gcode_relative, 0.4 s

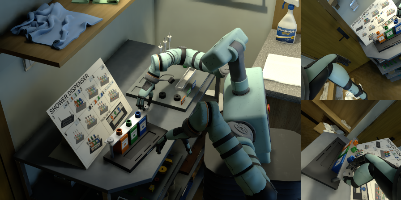R 473 -72 125, 0 -1 -100, 62 78 -1, 18, tips 14 26 103, 20 56 105, 6 57 105. L 300 383 316, 0 0 -100, -100 0 0, 81, tips 13 10 103, 18 -89 104, 3 -90 105. Base. Camera 204 1410 1329, 13 -78 -61, -99 -15 -2

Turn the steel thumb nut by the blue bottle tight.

T1 G91 G1 X-0.2 Y0.3 Z-0.1 A0.1 B0.0 C-47.1 S4.6
T1 M100 (thumb) -0.5 -16.1 5.5
T1 M100 (index) 1.1 6.0 1.6
T1 M100 (middle) 0.7 6.7 2.1
T2 G91 G1 X0.4 Y0.7 Z-0.3
